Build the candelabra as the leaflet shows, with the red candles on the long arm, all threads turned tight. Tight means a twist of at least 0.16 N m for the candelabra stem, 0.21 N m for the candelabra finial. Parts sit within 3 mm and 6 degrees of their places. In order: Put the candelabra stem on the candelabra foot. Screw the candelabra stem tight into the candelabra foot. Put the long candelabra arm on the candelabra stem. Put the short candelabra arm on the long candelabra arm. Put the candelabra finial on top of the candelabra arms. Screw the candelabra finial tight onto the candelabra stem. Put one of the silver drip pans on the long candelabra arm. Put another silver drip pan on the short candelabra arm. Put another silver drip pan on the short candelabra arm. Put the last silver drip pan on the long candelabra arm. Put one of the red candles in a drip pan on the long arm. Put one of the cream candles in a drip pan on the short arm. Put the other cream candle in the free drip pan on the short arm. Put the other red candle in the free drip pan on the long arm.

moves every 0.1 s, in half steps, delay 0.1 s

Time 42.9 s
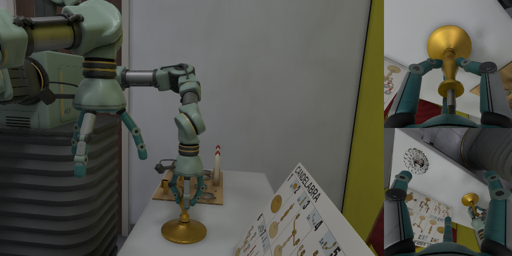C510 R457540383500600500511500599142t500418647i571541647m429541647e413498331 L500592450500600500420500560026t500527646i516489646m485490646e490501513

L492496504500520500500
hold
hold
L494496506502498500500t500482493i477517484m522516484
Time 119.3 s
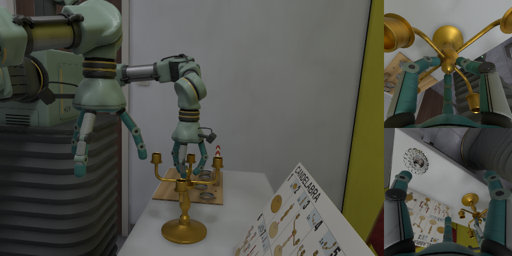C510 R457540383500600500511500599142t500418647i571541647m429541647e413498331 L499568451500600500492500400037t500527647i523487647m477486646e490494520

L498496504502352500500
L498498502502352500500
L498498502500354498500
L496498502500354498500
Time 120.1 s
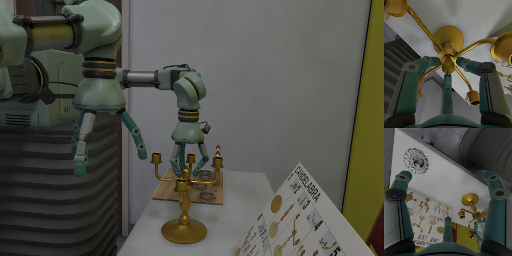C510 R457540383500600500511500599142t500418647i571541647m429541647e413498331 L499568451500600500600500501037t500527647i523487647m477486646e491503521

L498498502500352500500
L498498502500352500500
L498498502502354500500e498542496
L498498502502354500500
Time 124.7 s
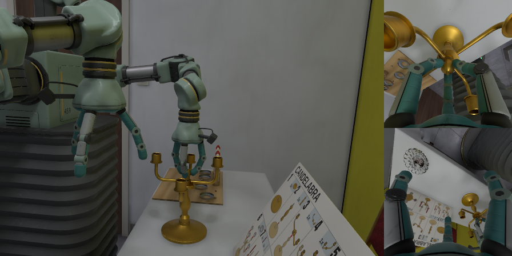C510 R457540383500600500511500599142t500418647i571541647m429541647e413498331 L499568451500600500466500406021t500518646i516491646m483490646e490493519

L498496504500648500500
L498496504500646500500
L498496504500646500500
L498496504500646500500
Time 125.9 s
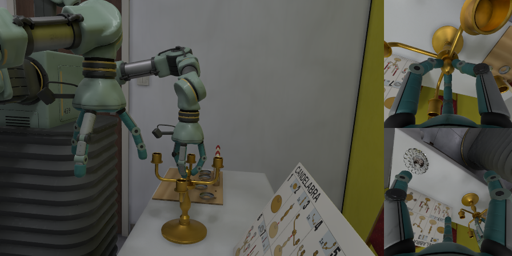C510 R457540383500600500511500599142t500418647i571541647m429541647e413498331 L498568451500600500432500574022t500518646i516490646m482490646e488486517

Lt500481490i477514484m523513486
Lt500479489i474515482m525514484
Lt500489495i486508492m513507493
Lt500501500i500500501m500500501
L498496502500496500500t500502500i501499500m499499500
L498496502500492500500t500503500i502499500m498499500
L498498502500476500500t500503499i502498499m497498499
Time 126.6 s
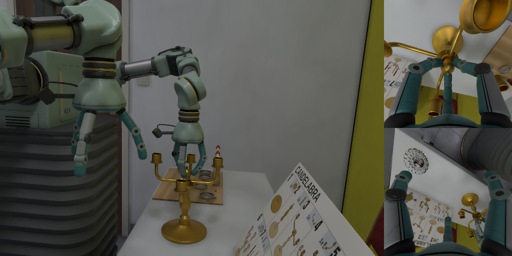C510 R457540383500600500511500599142t500418647i571541647m429541647e413498331 L499568451500600500431500572027t500521647i519489647m481489646e488486517

L498498502500456500500t500506500i505497499m495497500
L498498502500424500500m497498500
L498498502500394500500
L496498502500370498500m499500500
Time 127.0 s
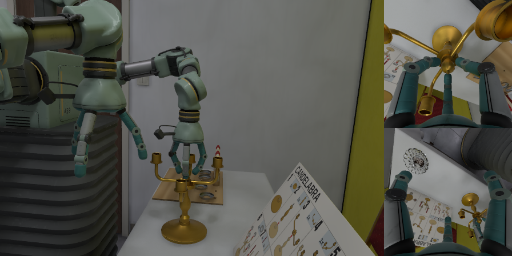C510 R457540383500600500511500599142t500418647i571541647m429541647e413498331 L499568451500600500414500551036t500526647i522487646m477487646e489486517

L496498502500360498500
L498498502500356498500
L498498504500354500500
L498498504500352500500
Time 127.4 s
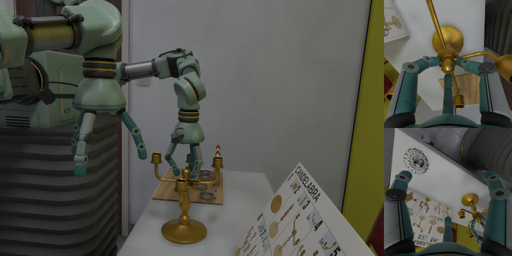C510 R457540383500600500511500599142t500418647i571541647m429541647e413498331 L499568451500600500403500476038t500527647i523486646m477487646e489488518

L498498502500352500500
L496496502500352500500
L498496502500354500500
L498496502500354498500e504524506
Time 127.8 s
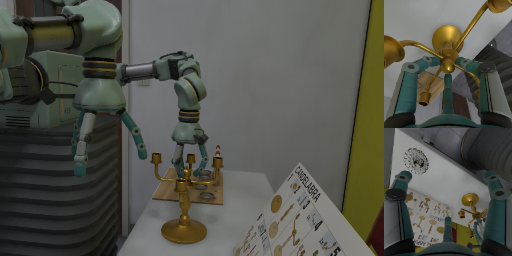C510 R457540383500600500511500599142t500418647i571541647m429541647e413498331 L499568451500600500462500408038t500527647i523486646m477487646e490491519

L498498502500354500500
L498498502500352500500
L498498502500352500500
L496498502502352500500
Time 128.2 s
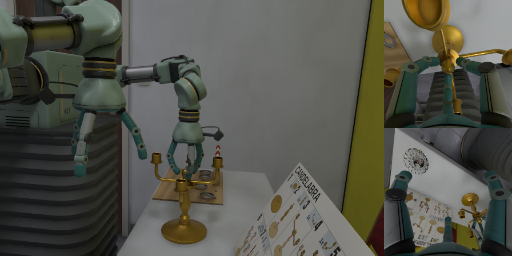C510 R457540383500600500511500599142t500418647i571541647m429541647e413498331 L499568451500600500543500410038t500527647i523486646m477487646e490495520

L498498502502354500500
L498498502502354500500
L498498502500354498500
L498498502500354498500
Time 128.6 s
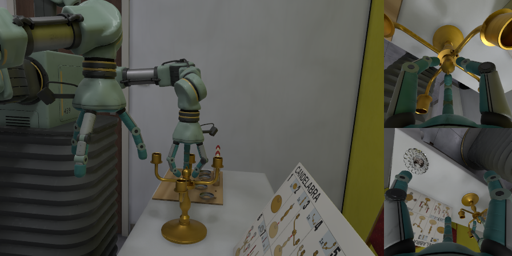C510 R457540383500600500511500599142t500418647i571541647m429541647e413498331 L499568451500600500595500470038t500527647i523486646m477487646e491498520

L496498502500352500500e502534504
L496498502500352500500
L498498502500352500500
L498496502502354500500
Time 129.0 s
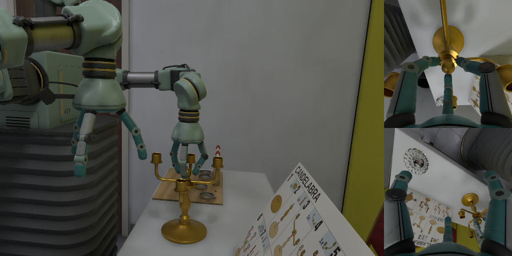C510 R457540383500600500511500599142t500418647i571541647m429541647e413499331 L498568451500600500586500551038t500527647i523486646m477487646e491504521

L498496502500354500500
L498498502500354500500e500540496
L498498502500354500500
L498498504500364500500
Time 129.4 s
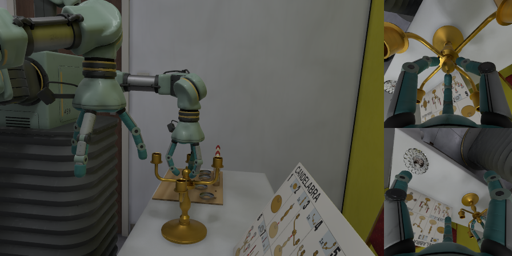C510 R457540383500600500511500599142t500418647i571541647m429541647e413499331 L499568451500600500521500598038t500527647i523486646m477487646e491509521

L498498504502384500500
L498498502502416500500
L496498502500452500500
hold
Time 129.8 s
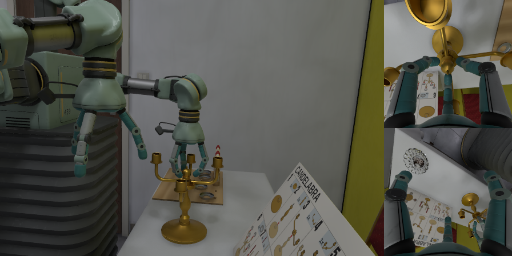C510 R457540383500600500511500599142t500418647i571541647m429541647e413499331 L499568451499600500467500594038t500527647i523486646m477487646e491513521

hold
hold
hold
Lt500495500i496502500m503502500
hold
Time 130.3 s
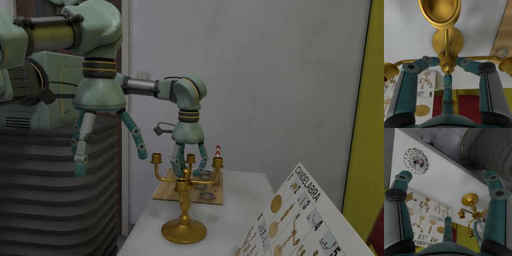C510 R457540383500600500511500599142t500418647i571541647m429541647e413499331 L498568451500600500465500594036t500526647i523487646m477487646e491514521

Lt500495500m503502500
Lt500495500i496502500m504502500
Lt500495500i496502500
Lt500495500i496502500m504502500
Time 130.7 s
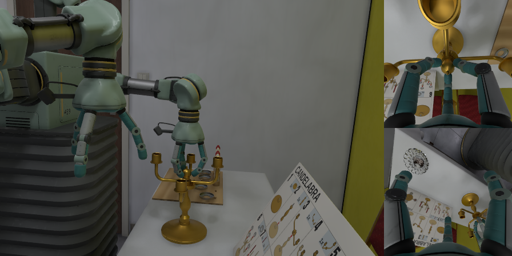C510 R457540383500600500511500599142t500418647i571541647m429541647e413499331 L498568451500600500465500594027t500520647i519489646m481489646e491514521

Lt500499500i499501500m501500500
Lt500491496i490507495m511506495
Lt500484491i480512488m520512488
Lt500479488i474515483m526515483
L498498502500516500500
L498496502500542500500m524514484
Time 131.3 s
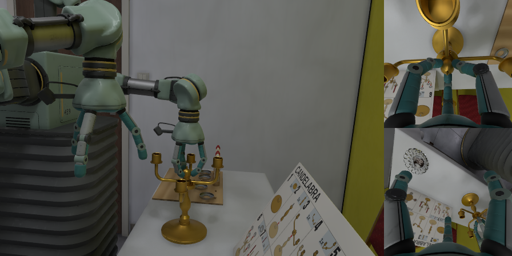C510 R457540383500600500511500599142t500418647i571541647m429541647e413499331 L498568451500600500465500594022t500517646i517490646m483490646e491514521

L498496502500578500500
L498496502500610500500i476515484
L498496502500630500500
L498496502498642500500
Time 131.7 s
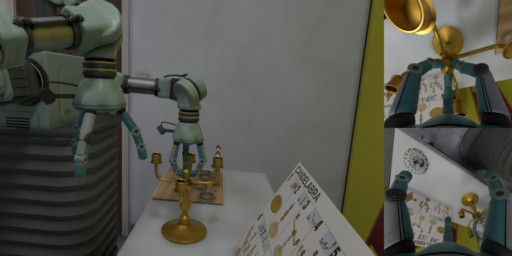C510 R457540383500600500511500599142t500418647i571541647m429541647e413499331 L499568451500600500509500600021t500517646i516490646m483490645e491509521

L498496500498646500500
L498496500498646500500
L496496500500646500500
L496496500500646500500
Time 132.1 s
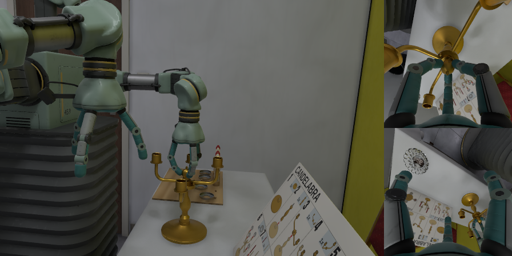C510 R457540383500600500511500599142t500418647i571541647m429541647e413499331 L499569451500600500578500562021t500517646i516490646m483491645e491503521

L496496502498648500500
L496496502498648500500
L496496502498648500500
L496496502500646500500
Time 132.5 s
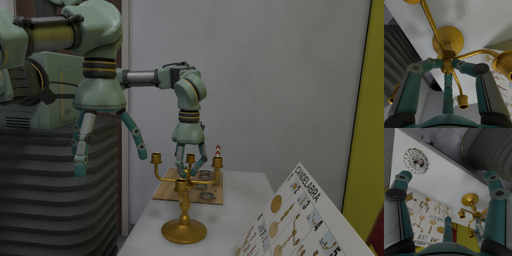C510 R457540383500600500511500599142t500418647i571541647m429541647e413499331 L499569451500600500600500494021t500517646i516490646m483491645e491499520

L496496502500646500500
L496496504500646500500m525512485
L496496504500648502500
L496496504500648502500
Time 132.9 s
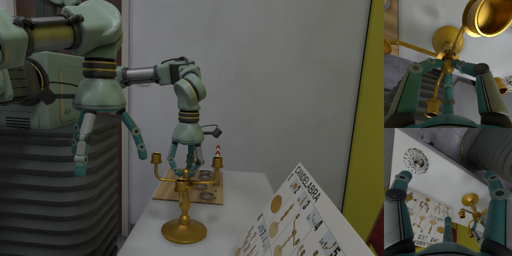C510 R457540383500600500511500599142t500418647i571541647m429541647e413499331 L499569451500600500555500417021t500517646i516490646m483490645e490494519

L496496504500648502500
L496496504500646500500
L496496504498646500500
L498496506498646500500
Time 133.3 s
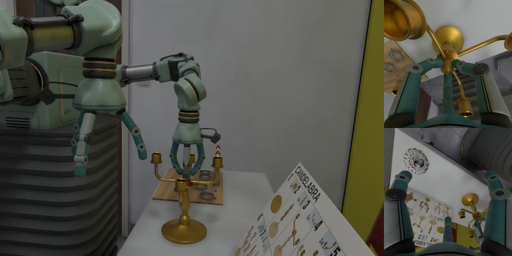C510 R457540383500600500511500599142t500418647i571541647m429541647e413499331 L499569451500600500475500403021t500517646i517490646m483490645e489491518

L498496506500648500500
L500496506500648500500
L498496504500648500500
L498496504500646500500
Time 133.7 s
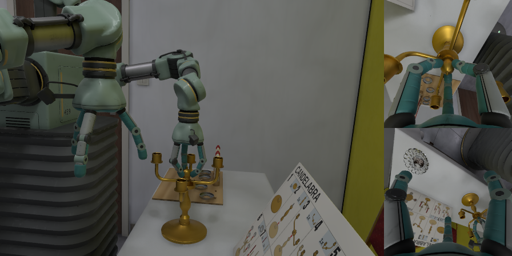C510 R457540383500600500511500599142t500418647i571541647m429541647e414499331 L498569451500600500412500453021t500517646i517490646m483490645e489488518

L498496504500646500500
L500496504500646500500
L500496504500638500500
L500496502500620500500
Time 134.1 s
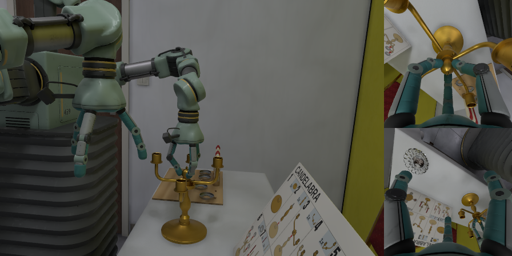C510 R457540383500600500511500599142t500418647i571541647m429541647e414499331 L498569451500600500406500533021t500517646i517490646m483490645e488486517

L500496502500588500500
L500496502500552500500
hold
hold
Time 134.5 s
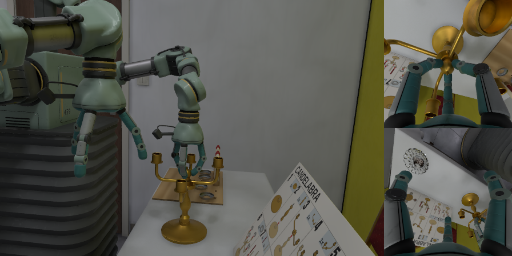C510 R457540383500600500511500599142t500418647i571541647m429541647e414499331 L498569451500600500432500573021t500517646i517490646m483490645e488486517

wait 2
Lt500485493i481512489m519510490
L498496502500498500500t500495498i493504497m507504497
L498496502500494500500t500501500i501500500m499500500
L498496502500486500500t500502500i502499500m498499500
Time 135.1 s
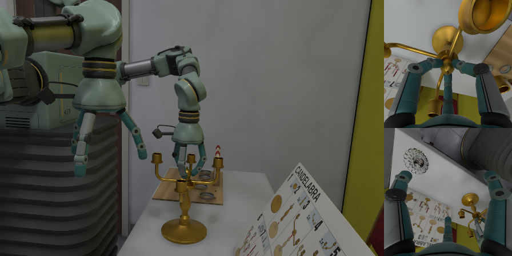C510 R457540383500600500511500599142t500418647i571541647m429541647e413499331 L499569451500600500432500574023t500518647i517490646m482490646e488485517

L498496502500466498500t500503500i502498500m497498500
L498498502500442498500t500503500i502498500m497498500
L498498502500408500500t500506499i504497500m497498500
L496498502500380500500i503498500e506520504
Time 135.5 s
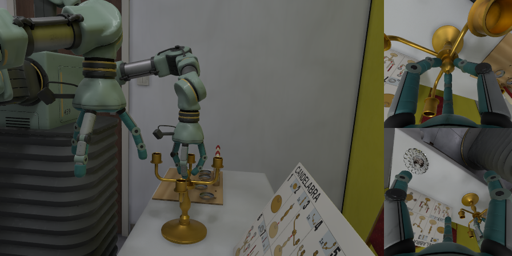C510 R457540383500600500511500599142t500418647i571541647m429541647e414499331 L499568451500600500422500562029t500522647i520488646m480489646e488485517

L498498502500362500500t500504500m498499501
L496498504500356500500i501500500
L498498504500354500500i501500500
L498498504500354500500
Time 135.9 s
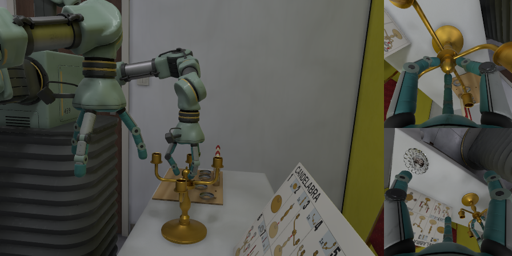C510 R457540383500600500511500599142t500418647i571541647m429541647e413498331 L499569451500600500401500486037t500527646i523487646m477487647e489489518

L498498502500354498500
L498498500500354498500
L496498502500352500500
L496498502500352500500
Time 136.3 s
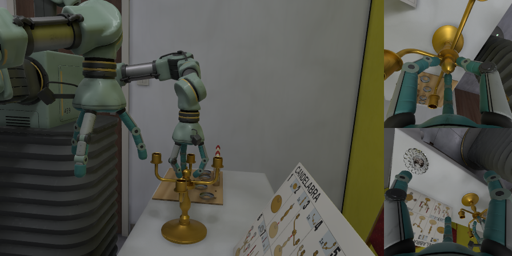C510 R457540383500600500511500599142t500418647i571541647m429541647e413498331 L499569451500600500443500418038t500527647i523487646m477487647e490491519

L498498502500352500500
L498498502502354500500
L498496502500354500500
L498496502500354500500
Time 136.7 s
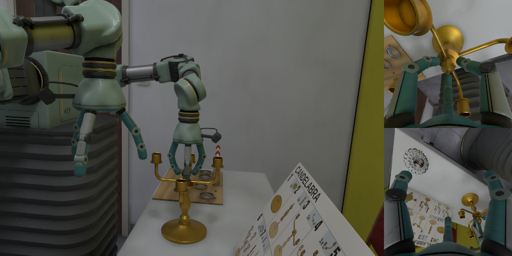C510 R457540383500600500511500599142t500418647i571541647m429541647e413498331 L499569451500600500523500403038t500527647i523487646m477487647e490494519

L498498504500352500500
L498498504502352500500
L498498502502352500500e504534498
L498498502502354500500
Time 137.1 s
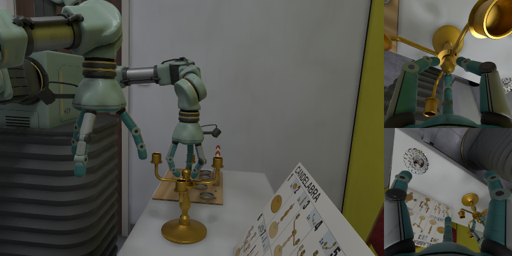C510 R457540383500600500511500599142t500418647i571541647m429541647e413498331 L499569451500600500587500451038t500527647i523487646m477487647e491498520

L498498502500354498500
L498498502500354498500
L496498502500354498500
L496496502500352500500
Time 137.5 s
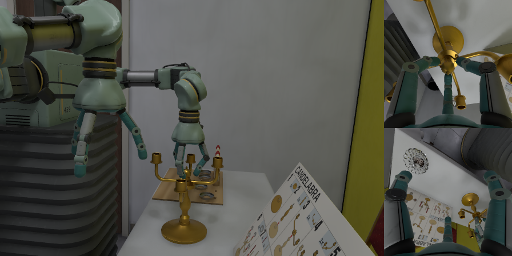C510 R457540383500600500511500599142t500418647i571541647m429541647e413498331 L499569451500600500598500521038t500527647i523487646m477487647e491502521

L498498502500352500500
L498498502500352500500
L498498502500354500500
L498498502500358500500
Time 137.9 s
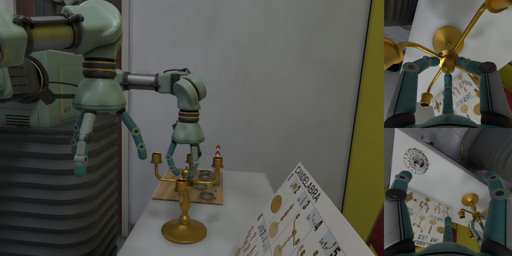C510 R457540383500600500511500599142t500418647i571541647m429541647e413498331 L499569451500600500541500591038t500527647i523487646m477487647e491508521

L498498502500374500500
L498498502500398500500
L498498502500436500500
L498496502500468500500
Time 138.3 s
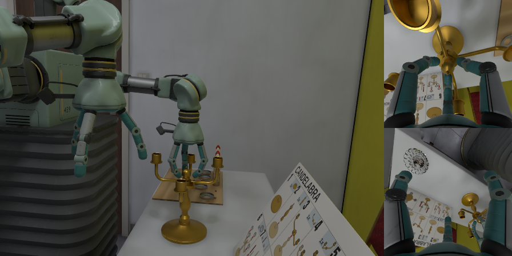C510 R457540383500600500511500599142t500418647i571541647m429541647e413498331 L499569451500600500479500598038t500527647i523487646m477487647e491512521

hold
hold
L496498502
hold
Lt500495500i496502500m505503500
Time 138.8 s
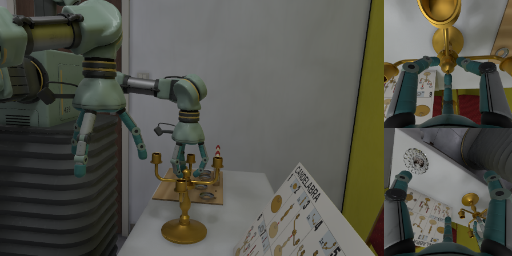C510 R457540383500600500511500599142t500418647i571541647m429541647e413498331 L499569451500600500465500594038t500527647i523487646m477487647e491513521

hold
Lt500495500i496502500m505503500
Lt500495500i496502500m505503500
Lt500495500i496502500m505503500
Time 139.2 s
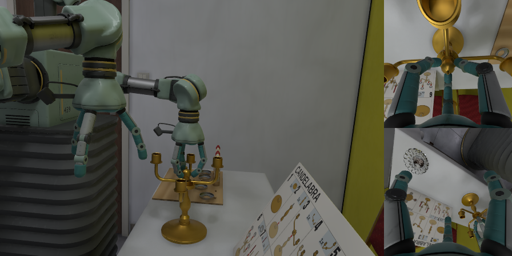C510 R457540383500600500511500599142t500418647i571541647m429541647e413498331 L499569451500600500465500594028t500522647i520489646m481490647e491513521

Lt500495500i496502500m501500499
Lt500496498i495503498m507504497
Lt500488494i485509492m517510490
Lt500485492i481512488m522513487
Li482511489m520512488
L498496502500514500500t500486493
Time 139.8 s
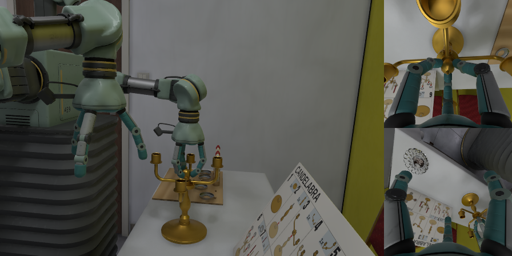C510 R457540383500600500511500599142t500418647i571541647m429541647e413498331 L499569451500600500465500594022t500519646i517490646m484491647e491513521

L498496502500542500500
L498496502500576500500
L498496502500610500500
L498496502500630500500
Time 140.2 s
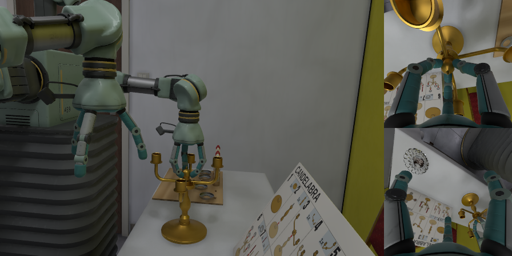C510 R457540383500600500511500599142t500418647i571541647m429541647e413498331 L499569451500600500490500600022t500519646i517490646m484491647e491512521

L498496502500642500500
L498496502498646500500t500484492i481512488m522513487
L498496502498648500500t500482490i478514486m525514484
L498496504498648500500t500480489i476515484m527515482
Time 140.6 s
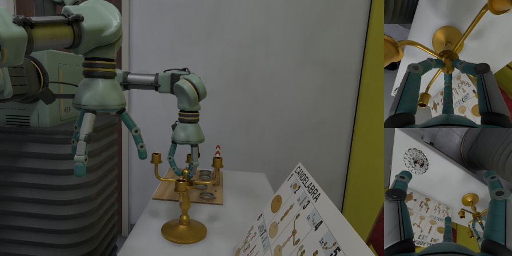C510 R457540383500600500511500599142t500418647i571541647m429541647e413498331 L499569451500600500572500570022t500519646i516490646m484491646e491504521

L498496504500646500500
L496496504500646500500
L496496502500646500500e498478492
L496496502500646500500
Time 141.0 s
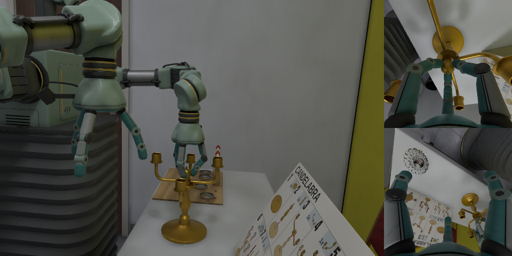C510 R457540383500600500511500599142t500418647i571541647m429541647e413498331 L499569451500600500600500505022t500518646i516490646m484491646e491500521

L498496502500648500500
L498496502500648500500
L498496502500648500500
L498496502498646500500
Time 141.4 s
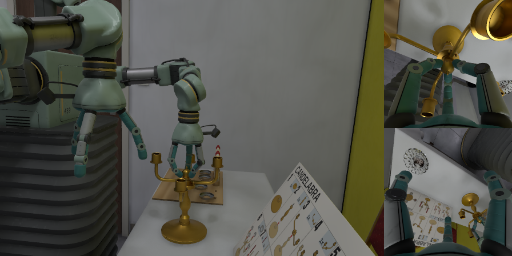C510 R457540383500600500511500599142t500418647i571541647m429541647e413498331 L498569451500600500563500422022t500518646i516490646m484491646e490495519

L498496504500646500500
L498496504500646500500
L498496504500648500500
L498496502500648500500
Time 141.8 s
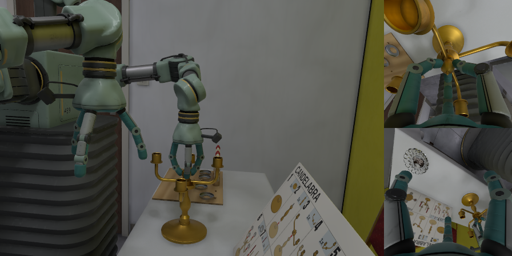C510 R457540383500600500511500599142t500418647i571541647m429541647e413498331 L499569451500600500496500400022t500518646i516490646m484491646e490492519

L498496502500648500500
L498496502500648500500
L498496502500646502500
L498496502498646502500
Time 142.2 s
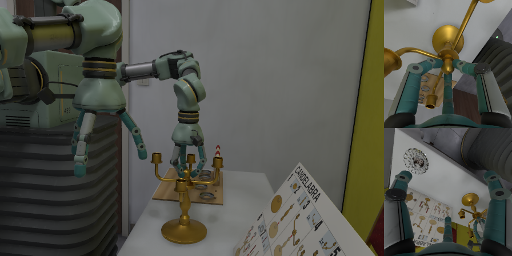C510 R457540383500600500511500599142t500418647i571541647m429541647e413498331 L499569451500600500417500444022t500518646i516490646m484491646e489489518

L498496502498646502500
L498496504498648500500
L498496502500648500500
L498496502500638500500
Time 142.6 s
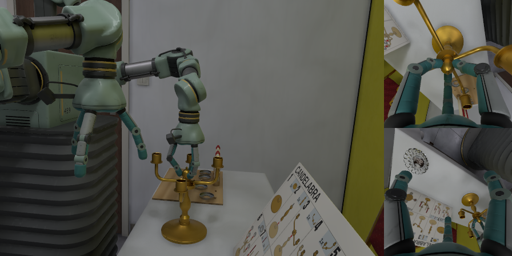C510 R457540383500600500511500599142t500418647i571541647m429541647e413498331 L499569451500600500403500523022t500518646i516490646m484491646e489487517

L498496502500620500500
L498496502500588500500
L498496502500552500500t500483491i479514486m523514485
Lt500487494i483511490m519512489
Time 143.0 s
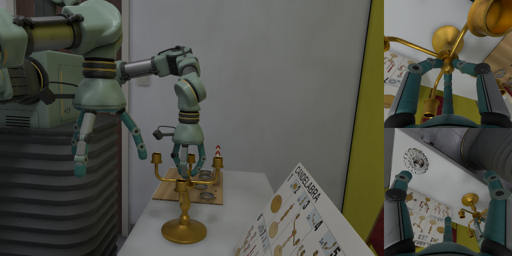C510 R457540383500600500511500599142t500418647i571541647m429541647e413498331 L499569451500600500428500570022t500518646i517490646m484491646e488486517

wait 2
Lt500486493m519511489
Lt500489495i487509493m515508492
Lt500496499i495503498m505503498
L496496504498498500500t500501500i501500500m499500500
L496496504500494500500t500502500i502499500m498499500
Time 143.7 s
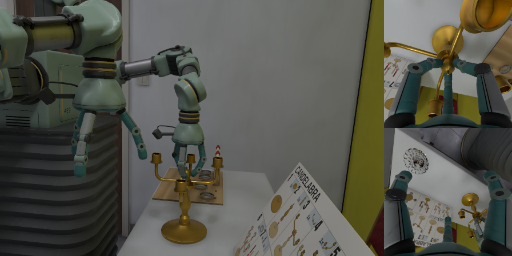C510 R457540383500600500511500599142t500418647i571541647m429541647e413498331 L499569451500600500432500574024t500520647i517490646m483491647e488485516

L498496504500486500500t500503500i503498500m498499500
L498498502500468500500t500504500i503498500m497498500
L498498502500446500500t500505500i504498500m495497500
L498498502500414500500
